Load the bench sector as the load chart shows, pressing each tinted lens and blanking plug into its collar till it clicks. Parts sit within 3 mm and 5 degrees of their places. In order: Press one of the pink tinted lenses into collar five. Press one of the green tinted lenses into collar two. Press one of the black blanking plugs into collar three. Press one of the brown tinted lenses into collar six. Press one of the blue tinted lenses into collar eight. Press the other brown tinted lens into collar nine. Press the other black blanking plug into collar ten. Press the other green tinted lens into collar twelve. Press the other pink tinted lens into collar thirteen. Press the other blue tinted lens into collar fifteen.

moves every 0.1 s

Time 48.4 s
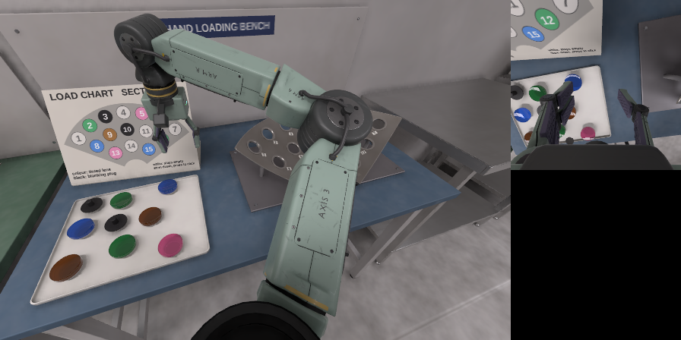C543 R445579361496599514599502515074e532544323 E500542

R443518479494493498500
R445520479495494498500
R445522479496494499500
R444524480496494499500
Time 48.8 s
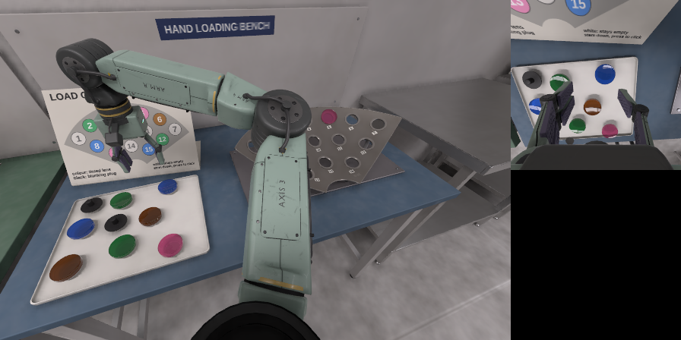C543 R421588351499600506597500524074e511547329 E500542

R447525482496495499500
R450527482496496500500
R460525485497497500500
R473521490
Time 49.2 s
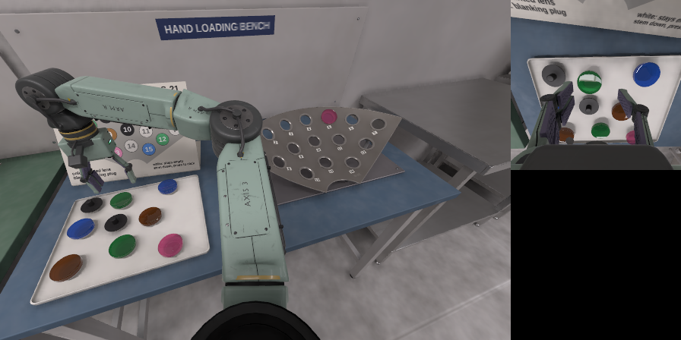C543 R401599344501600500596499529074e491552331 E500542

R487512496500499501500
R495505499
hold
hold
hold
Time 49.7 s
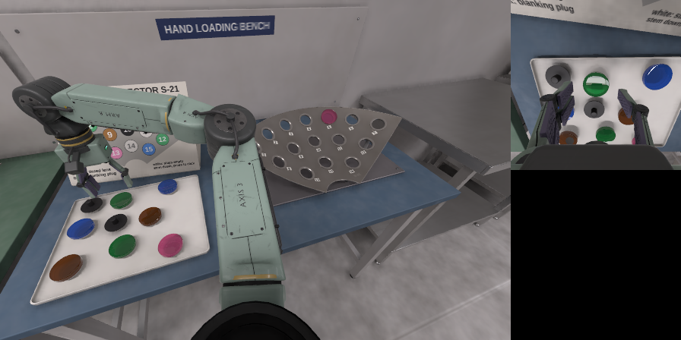C543 R399602344500600500595500530074e488554332 E500542

R501505499
R501512498
R501521499
R500527500
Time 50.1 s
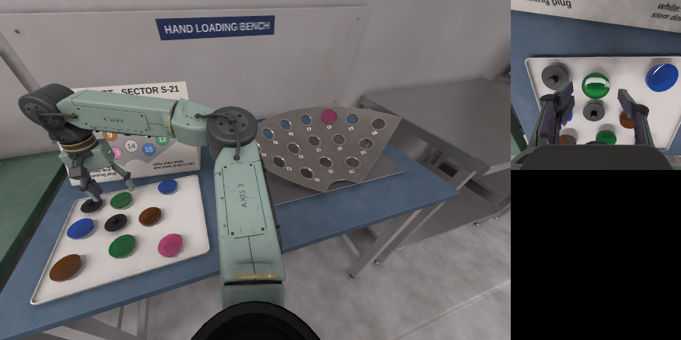C543 R399606343500600500595500530074e489556333 E500542

R500524500
R500515499
R500508499
hold
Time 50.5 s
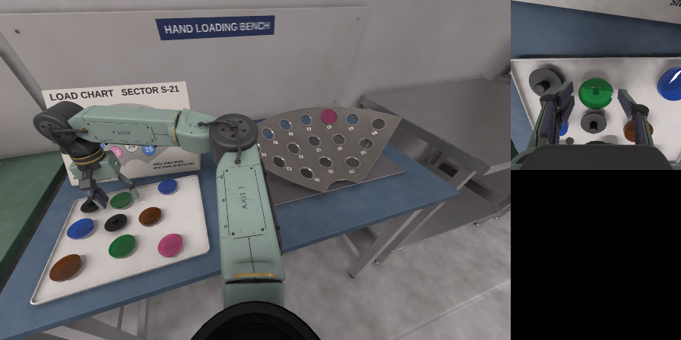C543 R399614343500600500595500530074e489560334 E500542

hold
R500499501500500500460
R500499501500500500460
R500500500500500500460
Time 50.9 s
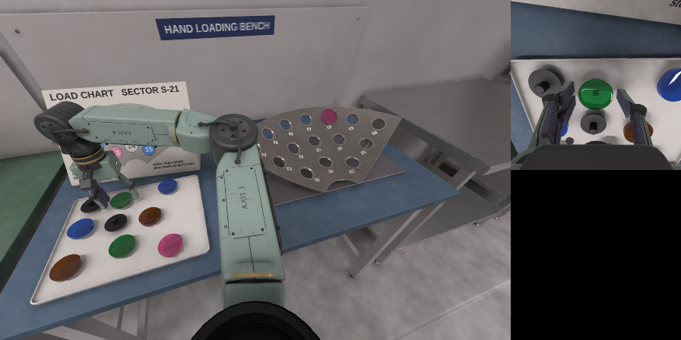C543 R399614343500600500595500530070e489560334 E500542

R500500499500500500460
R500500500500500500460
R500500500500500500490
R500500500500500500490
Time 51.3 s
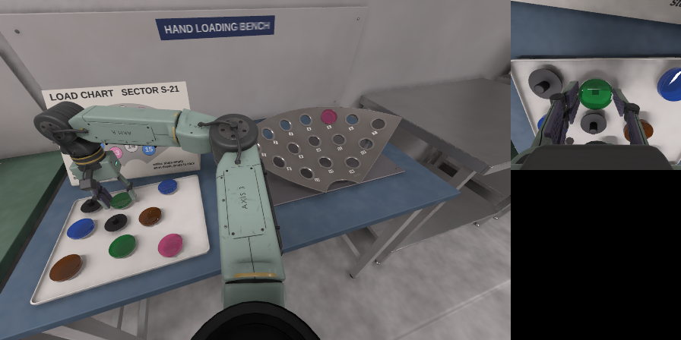C543 R399614343500600500595500530056e489560334 E500542

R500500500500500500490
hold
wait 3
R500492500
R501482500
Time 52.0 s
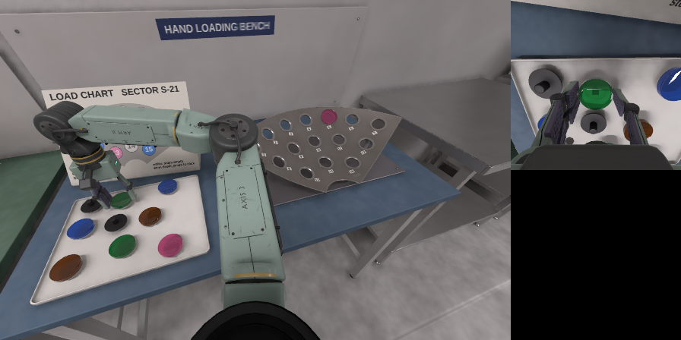C543 R399613343500600500595500530056e489559333 E500542

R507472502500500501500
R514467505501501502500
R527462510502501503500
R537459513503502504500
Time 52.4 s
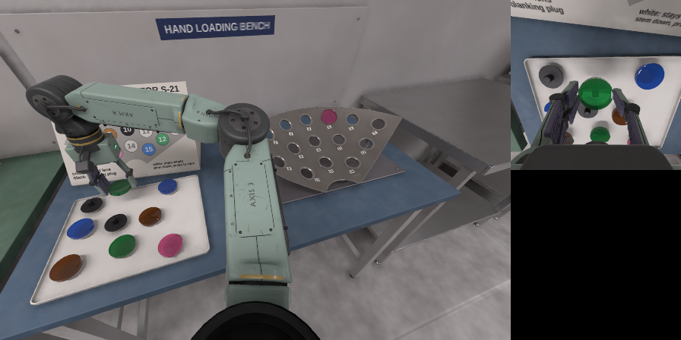C543 R406599345497600502596502529057e496553332 E500542

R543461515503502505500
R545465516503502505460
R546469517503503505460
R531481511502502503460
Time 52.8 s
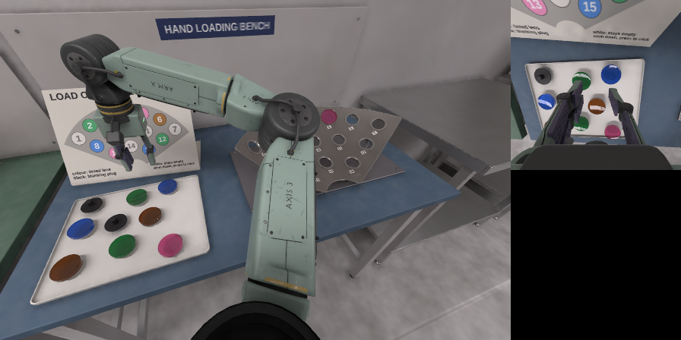C543 R422585351490599507596508527044e517548329 E500542

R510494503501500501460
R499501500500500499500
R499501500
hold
